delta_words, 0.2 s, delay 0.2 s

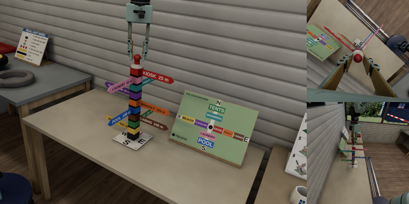R -52 342 1206, 0 100 0, -100 0 0, 46. Camera 839, 4 44 90, 100 -8 0

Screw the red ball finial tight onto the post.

R right 0 ccw 35
